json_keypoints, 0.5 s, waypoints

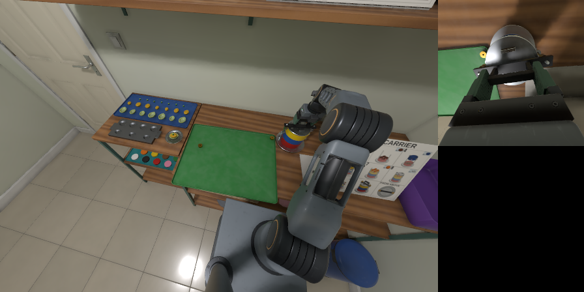R 645 -109 189, 20 2 -98, 15 -99 1, 76. Base. Head 14 55. Camera 10 184 744, 55 14 -82, 25 -97 0
{"arm": {"points": [620.8, -111.7, 306.7, 637.9, -62.0, 188.7, 652.3, -156.4, 189.7]}, "base": [0.0, 0.0, 0.000], "head": [0.253, 0.968]}

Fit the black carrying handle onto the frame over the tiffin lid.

{"arm": {"points": [620.8, -111.7, 300.2, 638.7, -66.8, 182.3, 651.7, -151.4, 183.1]}}
